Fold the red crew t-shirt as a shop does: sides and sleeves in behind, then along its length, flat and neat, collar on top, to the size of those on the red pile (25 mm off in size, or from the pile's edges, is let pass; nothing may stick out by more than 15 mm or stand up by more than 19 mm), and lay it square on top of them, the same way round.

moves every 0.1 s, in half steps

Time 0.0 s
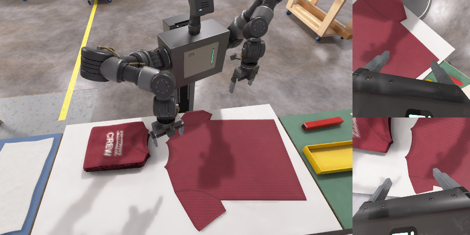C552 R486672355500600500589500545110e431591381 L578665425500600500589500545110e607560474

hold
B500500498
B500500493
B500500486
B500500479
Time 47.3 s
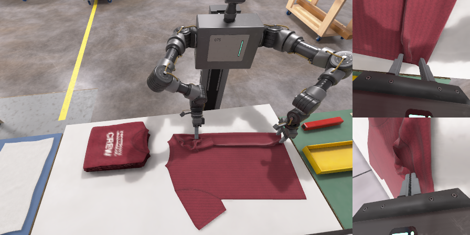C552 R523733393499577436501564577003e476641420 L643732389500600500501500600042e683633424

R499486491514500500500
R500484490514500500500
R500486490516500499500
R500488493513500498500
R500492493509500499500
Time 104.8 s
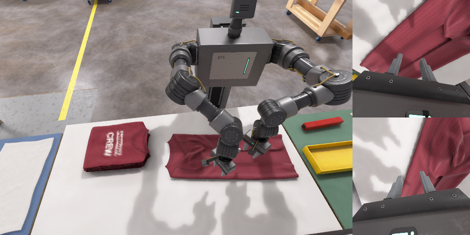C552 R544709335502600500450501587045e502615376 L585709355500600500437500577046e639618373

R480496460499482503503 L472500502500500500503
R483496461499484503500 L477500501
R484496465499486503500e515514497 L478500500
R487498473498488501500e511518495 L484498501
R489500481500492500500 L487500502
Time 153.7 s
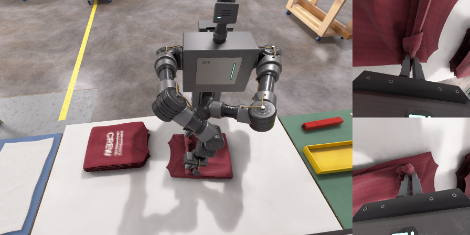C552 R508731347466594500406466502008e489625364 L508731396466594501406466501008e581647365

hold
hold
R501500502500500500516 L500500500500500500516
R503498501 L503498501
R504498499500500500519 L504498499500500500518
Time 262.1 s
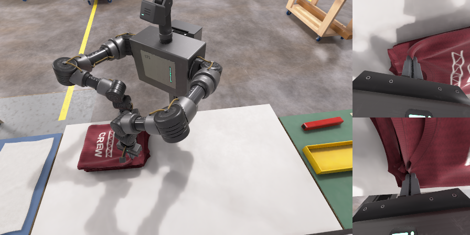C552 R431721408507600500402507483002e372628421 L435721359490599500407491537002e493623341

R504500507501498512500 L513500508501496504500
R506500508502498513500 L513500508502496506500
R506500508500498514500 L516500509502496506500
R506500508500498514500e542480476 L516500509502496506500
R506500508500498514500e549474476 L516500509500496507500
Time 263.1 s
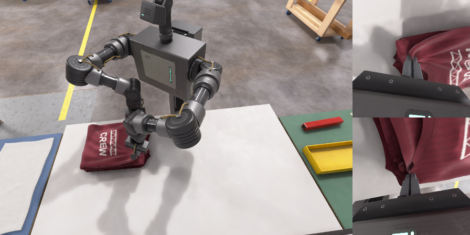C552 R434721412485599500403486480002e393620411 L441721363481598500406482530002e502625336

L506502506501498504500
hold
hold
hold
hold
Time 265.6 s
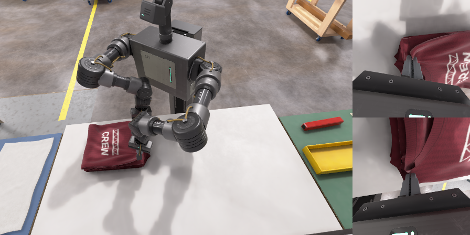C552 R438722414476597500408477467002e406620407 L444722364476597500405477522002e507627334

R503502501500500500510 L503500501500500500510
R506502501501500497514 L504500499499500498514
R507502503501500494500 L506502498499500496500
R508500504500500493509 L506500498500500493513
R508500504500500493500 L508500497500500493500
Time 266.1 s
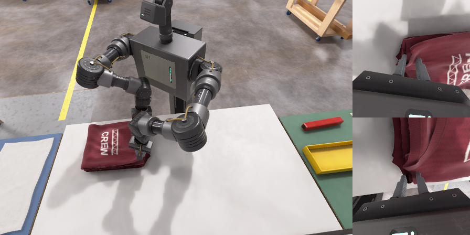C552 R439722415479598500408480467025e405620407 L445722363479598500405480522025e506627335

R508500504499500491507 L509500499499500491507
R509500503499500491500 L511500498500500490500e487486506
R509502503499500491507 L509500499500500490507
R508500504502500492500 L508500497499500491500
R508500504502500492505 L509502499500500493505
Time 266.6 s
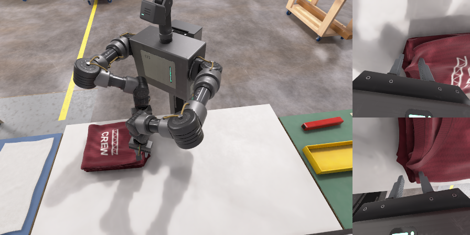C552 R441722416486599500406487467044e401621408 L447722363486599500403487522044e503624336

R507500503500500493500 L509500499500500493500
R508500502499500491504 L509500499500500493504
R508500502500500493500 L506498498500500493500
R506500501500500493500 L504500499500500493500
R504500502500500493500 L504500499500500493500
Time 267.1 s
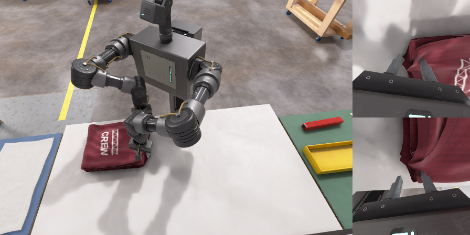C552 R443722416492600500406493467048e397622409 L449722362492600500403492522048e502623337

R506500501500500493500 L504500499500500493503
R506496501500500493500 L504496499500500493500
R506494501500502493503 L504492502500498493500
R503488501498504494500 L504488502500496493500
R503484501499506496500 L504484502498494494500
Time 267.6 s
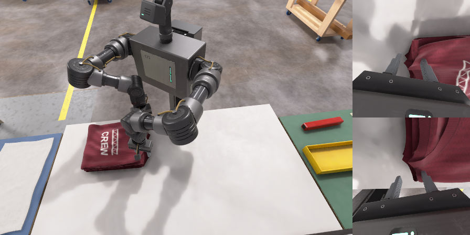C552 R444721416497600500405498468052e393623411 L450721362497600500402497521051e499622338

R502480499499506496500 L503482501499494496500
R502480499499506496500 L501478502501494497500
R502480499501506497500 L501478502501494497500
R499478498500508500500 L499478503499492498500
R497476499500508500500 L497478502500490500500
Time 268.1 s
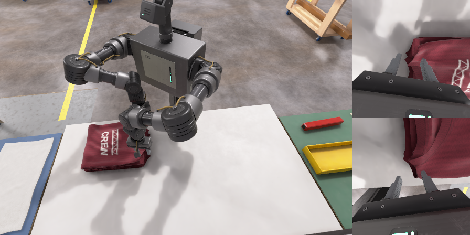C552 R444716416500600500403500474051e391619413 L450716363500600500401500515051e498618339

R494476499500508500500 L494476502500490500500
R493474497500508500500 L494474502500488500500
R492474496500510500500 L492474503500488500500
R491474497500510500500 L489474502500488500500
R492476498500508500500 L489476502500490500500
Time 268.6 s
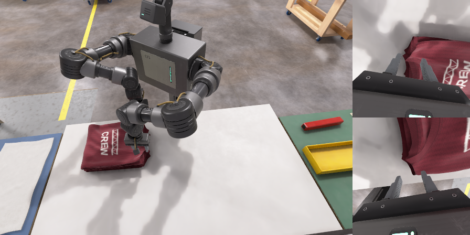C552 R443710415500600500402500482051e388614415 L448710363500600500400500505051e499615340

R493480497500506500500 L492480503500492500500
R494488499500504500500 L496488501500494500500
hold
hold
L500500500
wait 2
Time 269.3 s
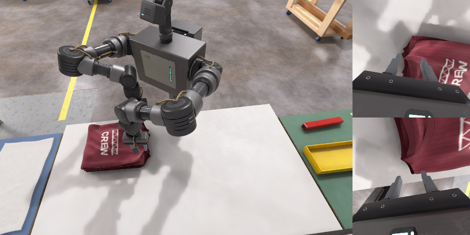C552 R442707415500600500401500484051e387611417 L447708363500600500400500502051e498613341

R493498500
R482496498
R462494497502502499500e464490525
R446494495
R435492493501502497500
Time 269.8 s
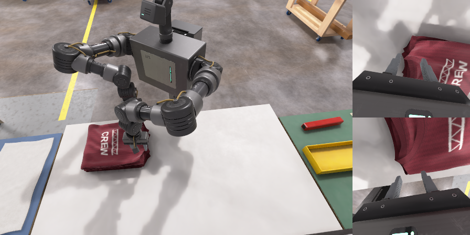C552 R435707414500600500401500485051e381610420 L447708363500600500400500502051e498613341

R430490492
R427490492499502496500
R427492492
R428494493499502496500
R429494495501502497500
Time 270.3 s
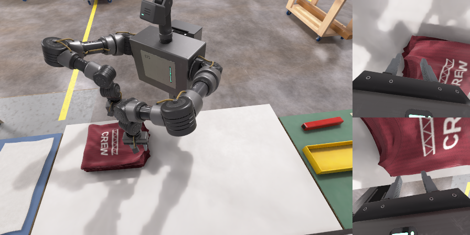C552 R417704412504600500401504486051e364611433 L447708363500600500400500502051e498613341

R428494493501502497500
R428496493501502497500
R428496493499502496500
R429498495
R429498495499502496500
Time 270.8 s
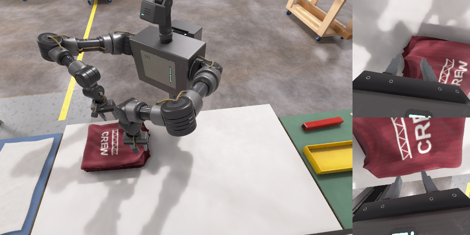C552 R401704410507600500401507487051e352612447 L447708363500600500400500502051e498613341

R429500495e470502549
R429500495499502496500e474504547
R428500493499502496500e475504546
R429500495498502494500e477508542
R429502495498500494500
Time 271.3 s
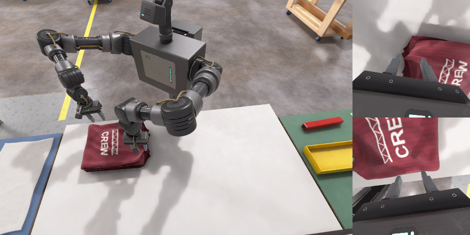C552 R382704409512599500401512489051e346614458 L447707363500600500400500502051e498613341

R429500495500500493500
R429502495501500494500
R429502495501502494500
R432504495500502493500
R435504496500502493500
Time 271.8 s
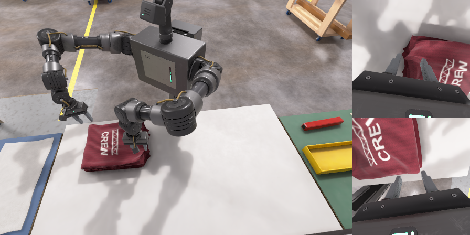C552 R365704407518598500402518489051e342616465 L447708363500600500400500502051e498613341

R440504497498500494500
R454502497499500496500
R470502499
R486500497
hold
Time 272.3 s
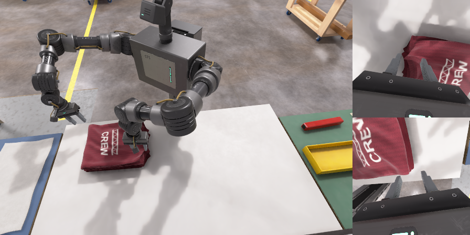C552 R357705407521598500403521489051e341617466 L447708363500600500400500502051e498613341

hold
hold
R501500504500504500500
R502500506498508501500
R503500512498516501500
R505500518498522504500
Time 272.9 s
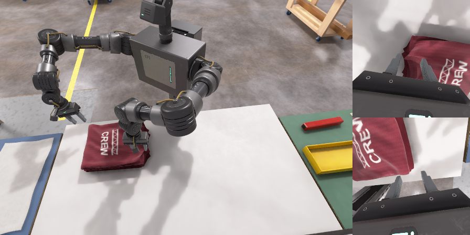C552 R357705408520598498402520494051e340618468 L447708363500600500400500502051e498613341

R508502526498528504500
R509504528496532505500
R511506527495534503500
R510506525497534502500
R511506524496534501500
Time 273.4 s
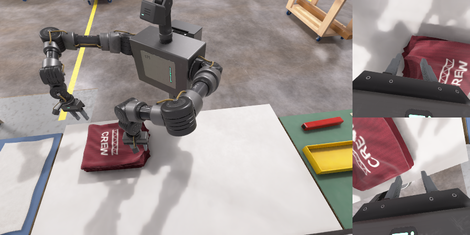C552 R359706414516598491403517519051e337620478 L447707363500600500400500502051e498613341

R510506522496534501500e491508540
R511508524493534500500e494506541
R510508522493534500500
R512508521493534500500
R512508518493534497500
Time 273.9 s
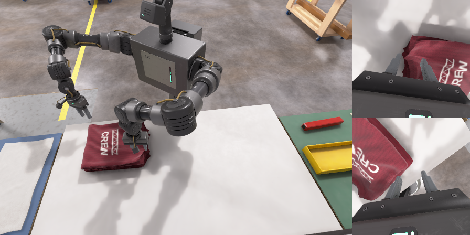C552 R361708419511598482413518545051e335623487 L447707363500600500400500502051e498613341

R512510518493534497500
R511510517493534497500
R513512515491532497500
R513510515491532497500
R513512515489532495500
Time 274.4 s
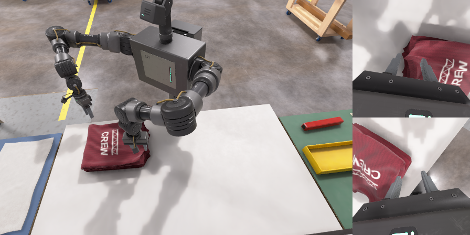C552 R364710423507596472429524566051e334627495 L447708363500600500400500502051e498613341

R513512513491532494500
R513514513490532492500
R512514511488532493500
R513518513488532493500
R515518512487530492500
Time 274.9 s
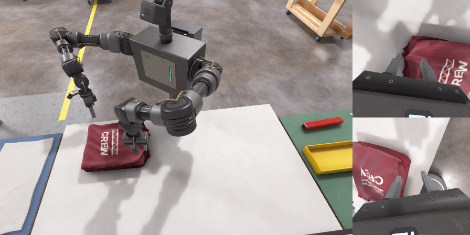C552 R367714426504593463450534580051e333632502 L447708363500600500400500502051e498613341

R517518510489530491500
R516518509488530489500
R516520509488530489500e502522525
R516522509486530490500e504520524
R514520507486528490500e501524523
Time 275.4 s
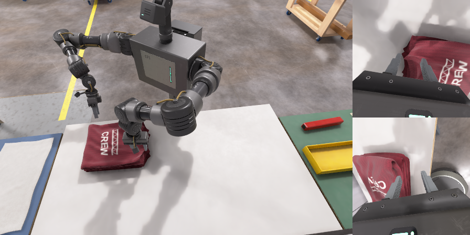C552 R371719428501588453475546585051e334637507 L447708363500600500400500502051e498613341

R513518505489524491500e502526521
R509512503492516491500e503520519
R507508503494510494500
R503506501
hold
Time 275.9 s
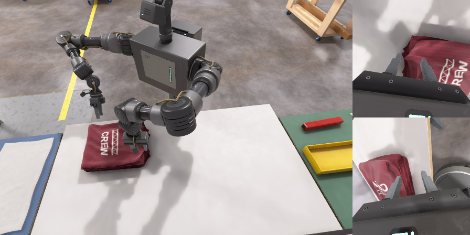C552 R373722429499585447489552584051e334641511 L447708363500600500400500502051e498613341

R502500499
hold
hold
R502494499503498501500
R502488496504498502500
R502478492509494503500
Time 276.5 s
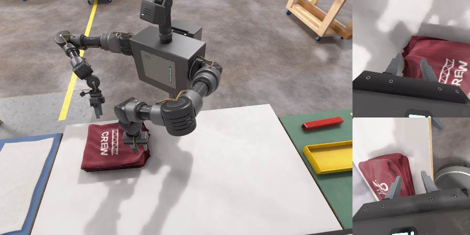C552 R373720429499586448488551585051e334640509 L447707363500600500400500502051e498613341

R502472489512492504504
R502466484515488504500
R502466482516488506507
R501468480517486508500
R501472480517486508503
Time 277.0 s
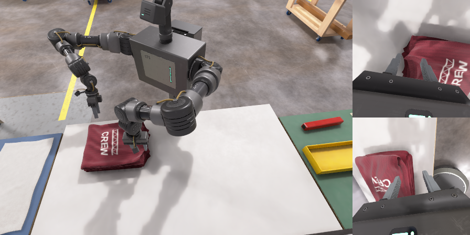C552 R374713425500591458478541589058e333631496 L447708363500600500400500502051e498613341

R503480479516486506500
R502486477516484506503
R503492476516482506500
R502492474518482505504
R504494471518480505500e515472437
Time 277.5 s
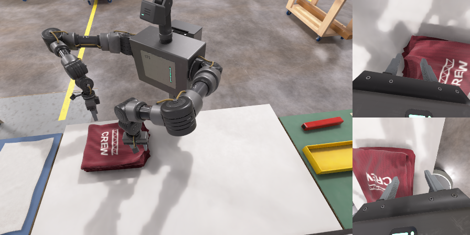C552 R374710419500596473463525589068e336624482 L447708363500600500400500502051e498613341

R503494469518480505504e518468437
R504494466516478506500e520476436
R502494467515478504504e522482439
R504496466515478504500
R502498467517480503503
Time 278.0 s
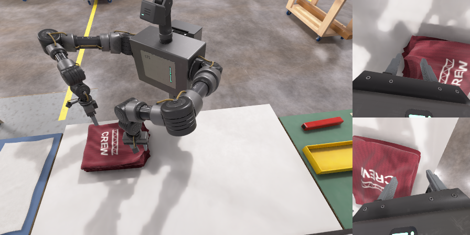C552 R375709411500599486446512583079e340618468 L447707363500600500400500502051e498613341

R504498466514480503500
R504500466513480501500
R503506469510480500500
R503510469510482500504
R503514469510484500500
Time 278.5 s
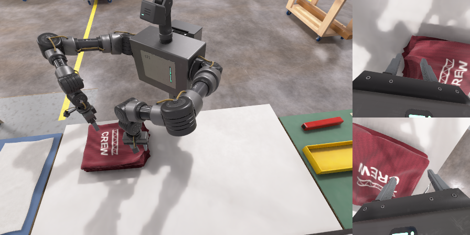C552 R376710403500600496433503574083e346617456 L447707363500600500400500502051e498613341

R504516471508484502500
R503514479506488501500
R502510484503492501500
R500506493
R501506497
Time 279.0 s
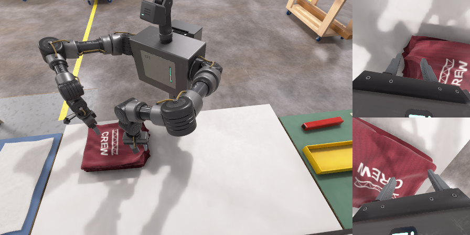C552 R376713399500600500428500569083e350618448 L447708363500600500400500502051e498613341

R501510502500500500500
R501512502
R500514500
R500514500
R500514500
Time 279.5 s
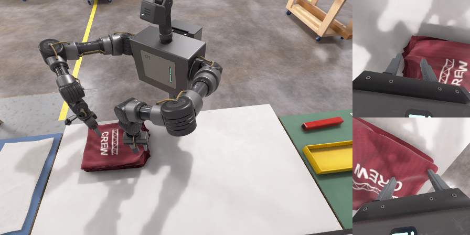C552 R376716399500600500428500569083e349620448 L447708363500600500400500502051e498613341

R500514500
R500514500
R500514500
R500514500
R503514501
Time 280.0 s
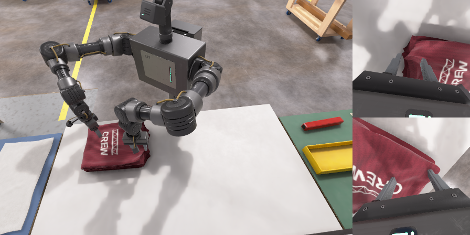C552 R376719399500600500428500569083e349623447 L447708363500600500400500502051e498613341

R503514501
R503514501
R503514501
R506514501
R503512501
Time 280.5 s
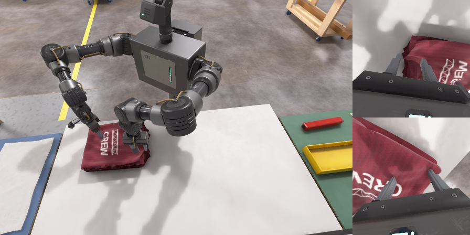C552 R377723399500600500428500569083e349625446 L447708363500600500400500502051e498613341

R503508501
hold
hold
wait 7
R500504500
hold
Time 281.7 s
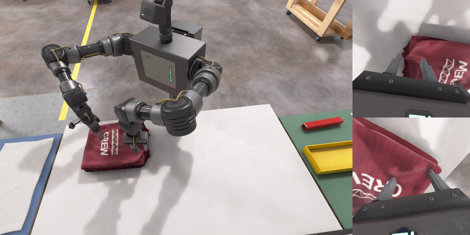C552 R377723399500600500428500569083e349626446 L447708363500600500400500502051e498613341

R500506500
R501506502
R501508502
R501508502
hold
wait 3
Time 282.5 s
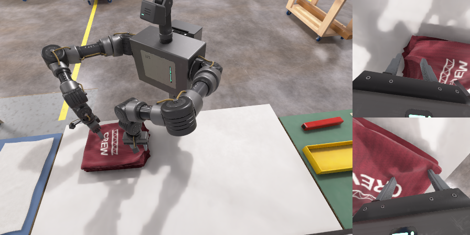C552 R377724399500600499428500569083e349627446 L447707363500600500400500502051e498613341

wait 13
R500500500
R500494500
R501486502
R501480502
R500476500
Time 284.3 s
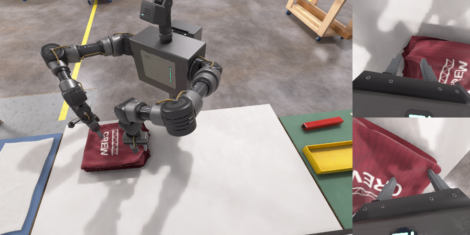C552 R377721400500600500428500569083e349625447 L447708363500600500400500502051e498613341

R502474499
R502474499
R500474500e506476501
R500476500
R500474500
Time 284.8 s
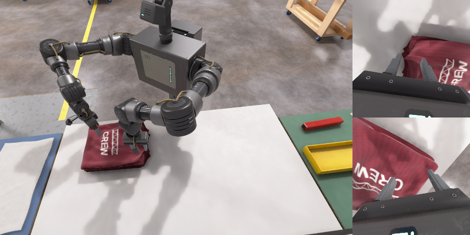C552 R377715399500600500428500569083e350620447 L447708363500600500400500502051e498613341

R500476500
R500474500
R501480502
R500484500
R500490500
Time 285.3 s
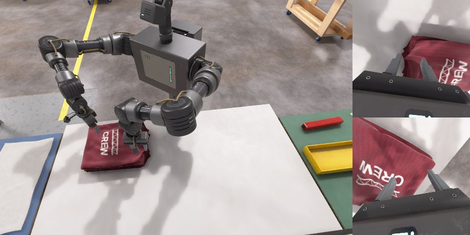C552 R377710399500600500428500569083e350617449 L447707363500600500400500502051e498613341

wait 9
R500500500
hold
hold
R508500497500498500497 L497500499
R516500494500494500491 L492502498500502500500
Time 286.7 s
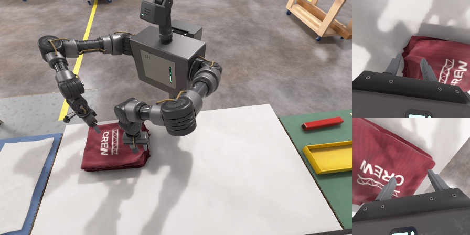C552 R378710399500600500427500569080e350617448 L447707363500600500400500502051e498613341

R528500491500490500500 L484504498500504500500
R537500487500488500493 L479506497500506500500
R540502485500486500500 L476508497500506500500
R542502484500484500494 L477510494500506500500
R539502486500484500500 L478512493500506500500
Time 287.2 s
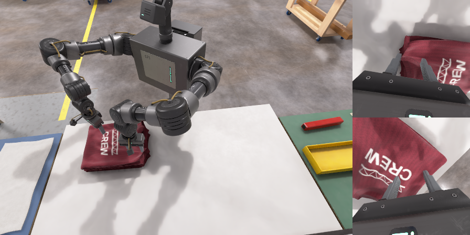C552 R387710396500600500420500560061e354617443 L442709362500600500400500506051e494615342

R537504487500486500495 L479512495e482500510
R535504488500486500500 L482514495500506500500e484502508
R534506489500486500495 L482514495
R531506489500486500500 L486514493500504500500
R528506488500486500497 L487516492498504501500
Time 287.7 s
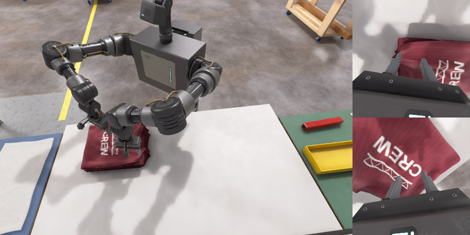C552 R395712393500600500414500551048e359617437 L437713361500600500401500510051e490616344

R525506490500486500500 L490518492
R523508492500486500496 L491518494500504500500
R520510491500488500500 L493518493
R518514490500486500500 L493520493500504500500
R516522492500486500500e513506484 L496524491
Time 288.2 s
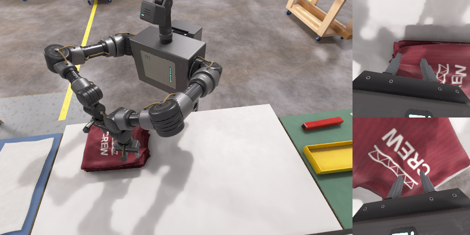C552 R400714391500600500408500540044e363619432 L435718359500600500401500513051e488620344

R514532493500488500500 L498526489
R509538496500492500500 L499524488
R504540499499496498497 L500522490
R500534500 L500518493
R498524501 L499512496
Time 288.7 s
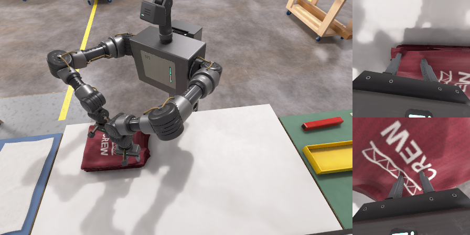C552 R401723390500600500407500536041e364624429 L435723356501600500401501514051e487624344

R500512500 L501506497
hold
R501496502 L502496499
R500490500 L500488500
R500476500 L500478500
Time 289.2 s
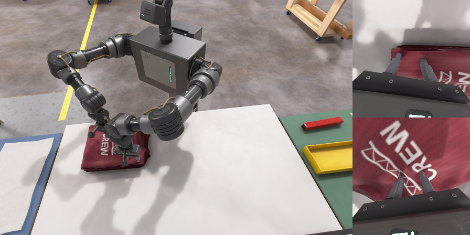C552 R401722390500600500407500536041e364624429 L435722356500600500401500514051e488624344

R500464500 L500468500
R501452502 L500458500
R501448502 L500452500
R500444500 L500450500
R500448500 L501454502
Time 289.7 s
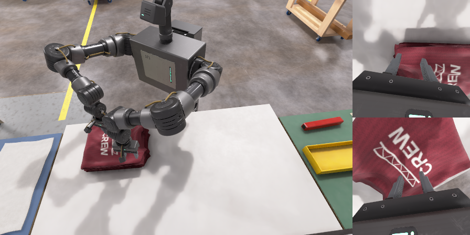C552 R401710390500600500407500536041e364617432 L435712356500600500401500513051e490617344

R500456500 L500460500
R500468500 L500470500
R500482500 L500482500
hold
hold
hold
